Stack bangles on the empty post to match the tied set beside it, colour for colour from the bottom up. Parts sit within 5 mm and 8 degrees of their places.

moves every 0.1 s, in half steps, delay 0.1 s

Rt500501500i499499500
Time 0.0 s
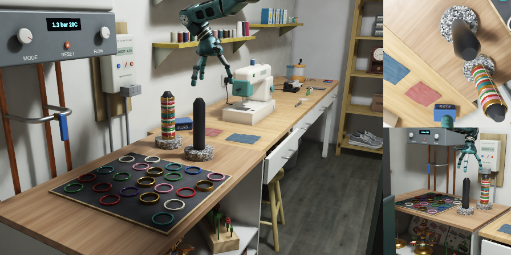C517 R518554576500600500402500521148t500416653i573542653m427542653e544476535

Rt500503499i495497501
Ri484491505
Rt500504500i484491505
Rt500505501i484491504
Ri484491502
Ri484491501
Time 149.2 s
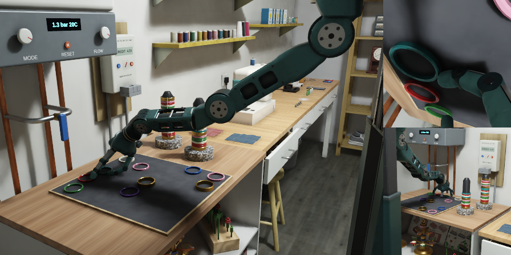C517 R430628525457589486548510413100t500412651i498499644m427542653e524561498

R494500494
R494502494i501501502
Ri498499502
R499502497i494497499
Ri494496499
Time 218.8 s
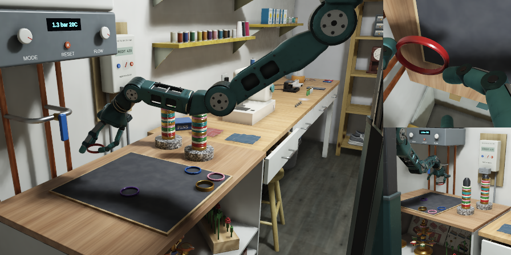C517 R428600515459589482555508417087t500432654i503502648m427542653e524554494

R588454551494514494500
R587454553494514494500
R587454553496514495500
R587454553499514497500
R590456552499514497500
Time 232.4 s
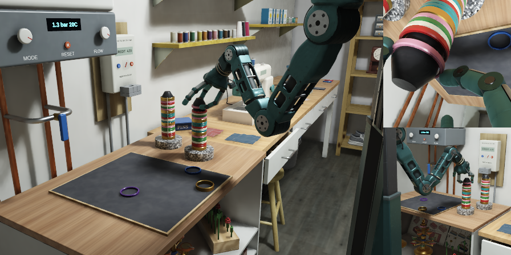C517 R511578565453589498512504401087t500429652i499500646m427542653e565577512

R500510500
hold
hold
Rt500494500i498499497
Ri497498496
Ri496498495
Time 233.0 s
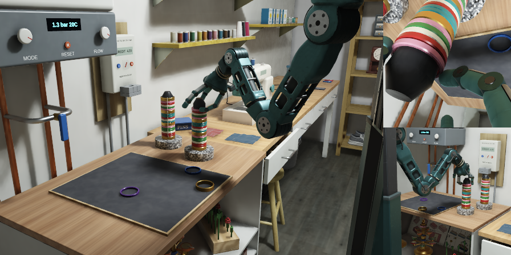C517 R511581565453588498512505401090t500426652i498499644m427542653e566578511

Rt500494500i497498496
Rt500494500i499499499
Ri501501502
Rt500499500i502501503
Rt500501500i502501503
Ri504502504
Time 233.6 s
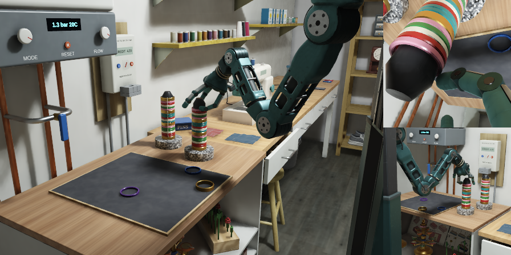C517 R511581565453588498512505401096t500418652i497498643m427542653e566578511

Rt500501500i502501502
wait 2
R516498500i499500499
R533496499i499499498
R546500486501504498500i499500499
R549508464504508498500
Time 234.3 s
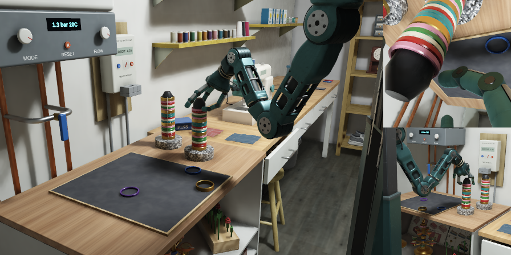C517 R514581565453588499512505401095t500419652i498499644m427542653e568578511

R536524436504512498500
R518538413504514498500
R504544404505514496500
R496546406504514498500
R495548408503514499500
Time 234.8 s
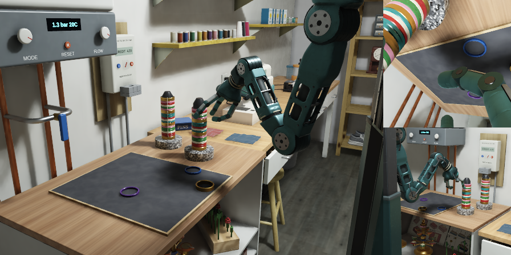C517 R522588548456589507501509400095t500419652i498499644m427542653e577586492

R496548409500512500500
R497548407498512499500
R497548407498512499500
R498548406500510500500
R500548407500510500500
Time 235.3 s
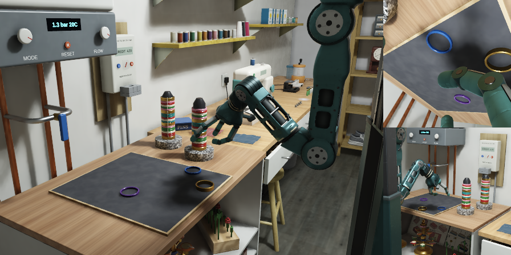C517 R521601523458590514489510401095t500419652i498499644m427542653e593588476

R502546408497510501500
R502546408497508501500
R498548410498508499500
R491550418498508499500
R484548441
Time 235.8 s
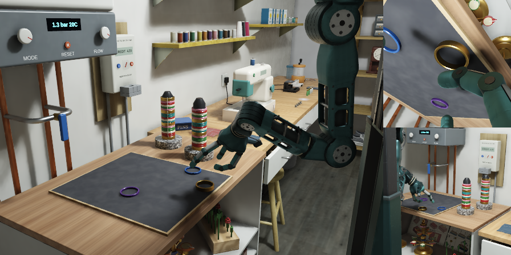C517 R521613498459589518480510403095t500419652i498499644m427542653e602587479

R481542465497502501500
R489524484
R496508495
hold
hold
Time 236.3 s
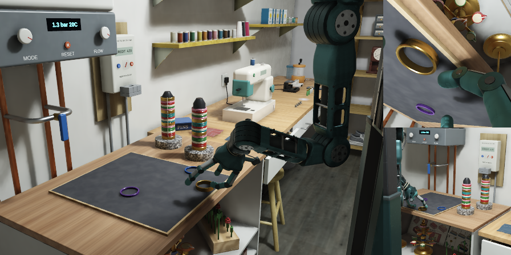C517 R518622490459589519477510403095t500419652i498499644m427542653e599588480

R487502502501500503500
R474504505501500505500
R465514507501500505500
R465524507501500505500
R478528505
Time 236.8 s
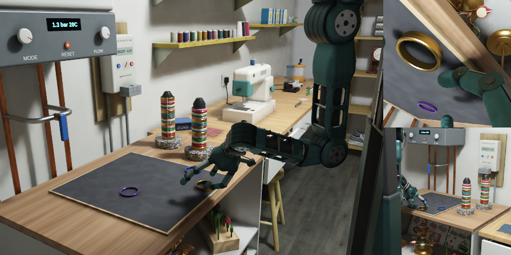C517 R513623491457588519477509403095t500419652i498499644m427542653e597588479

R490524501
R497514501
hold
hold
hold
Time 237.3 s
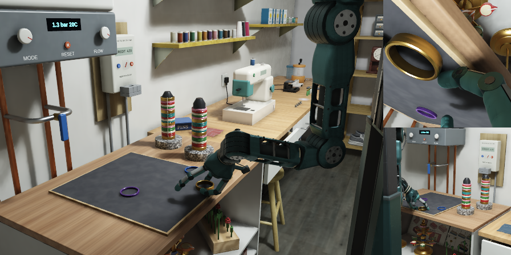C517 R510628491455587519477509403095t500419652i498499644m427542653e595588479

Rt500512500
hold
Rt500512500
Rt500515499
Rt500518499
Rt500521500
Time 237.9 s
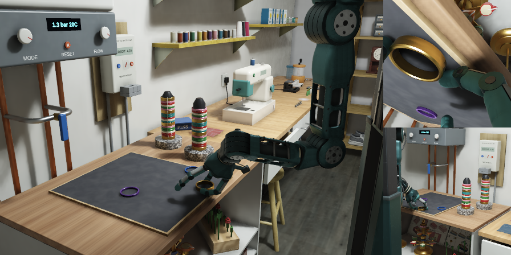C517 R510628491455587519477510403088t500428651i499499644m427542653e595588479

Rt500523502i497498499
Rt500519503i495497498
R501504498t500515504i493496496
hold
hold
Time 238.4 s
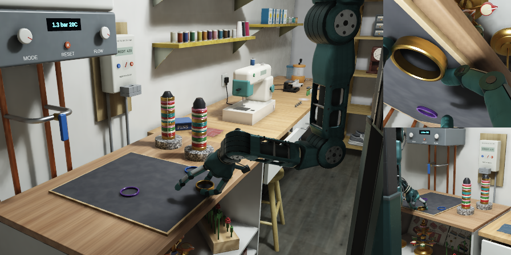C517 R510628491455587520477510403087t500430652i500500646m427542653e595588479

hold
R500498500
R500490500
R498472503
R498452511499498502500
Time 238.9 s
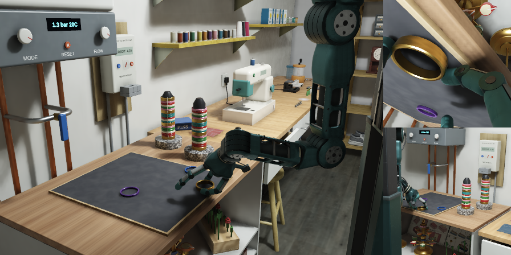C517 R510626491455587519477509403087t500430653i501501647m427542653e595588479

R498432527496498502500
R498418546496496502500
R498416562496494502500
R498420573495492504500
R498424578496492502500
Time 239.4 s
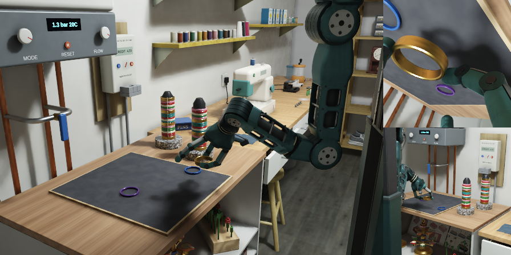C517 R510609500453587515480506402087t500430653i501501647m427542653e593588477

R501428580499492502500
R503430581500492500500
R504430582502492501500
R506428583503490499500
R509428582501490498500
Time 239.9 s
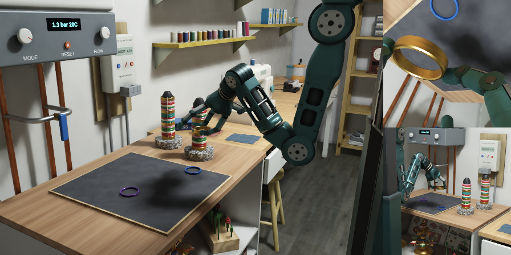C517 R510589522451587509488503401087t500430653i501501647m427542653e579587482

R509430582500488500500
R509432582502488501500
R510436588503486499500
R510444592501484498500
R507462597500484500500
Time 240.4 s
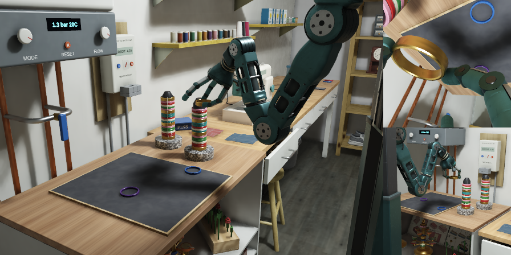C517 R513569547450587503501504400087t500430653i501501647m427542653e563580503

R503482595500484500500
R501504573502488501500
R498520546
R498518520
R498508503502500501500
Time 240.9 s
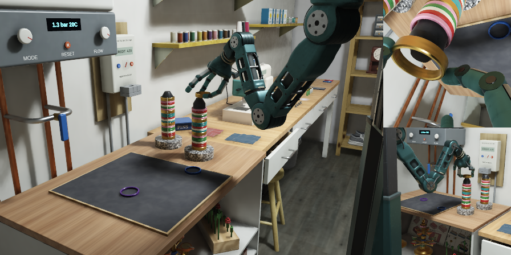C517 R513568566451587498512504401087t500430653i501501647m427542653e564573518

hold
hold
R489502498498500499500
R479506497
R481514496
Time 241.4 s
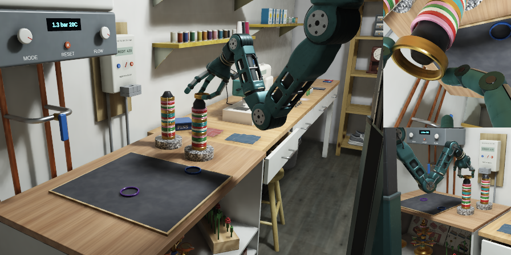C517 R512569566451587497512504401087t500430653i501501647m427542653e564573518

R492524498
R498530499
R500532500
R500530500
R500522500
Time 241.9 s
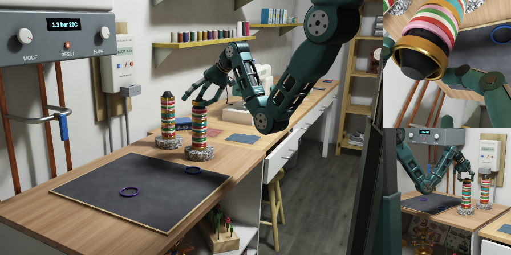C517 R510576566451587497512504401087t500430653i501501647m427542653e565576514

R500512500
hold
hold
hold
Rt500501502i507504501
Rt500507504i506504500
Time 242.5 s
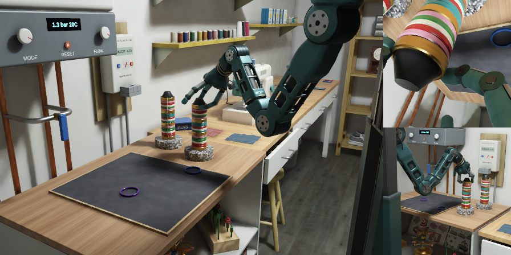C517 R510578566451587497512504401087t500430653i501501647m427542653e566577512

Rt500510505i514508507
Ri514508507
R499502497497500501500t500506503i514508506
Rt500498501i515509505
Rt500490498i515509504
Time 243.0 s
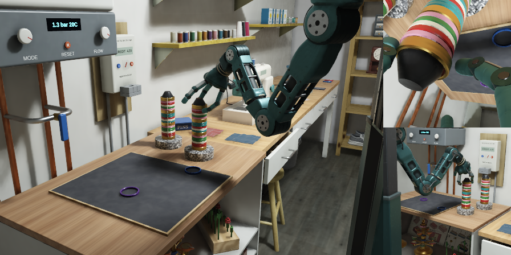C517 R510578566450587497511504401099t500432657i519511654m427542653e566577513

Rt500480494i515509503
Rt500478492i516509502
Ri516509501
Rt500493497i516509500
Rt500501501i516509499
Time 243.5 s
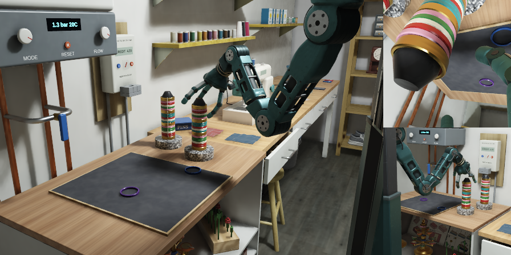C517 R510578565450587497512503401133t500408649i541524658m427542653e566577512

R503500499t500505502i516509498
R515498502501500498500t500506503i516509497
R530496504t500505502i516509496
R545496506504500498500t500504501i514508496
R557498506507500497500i511506497
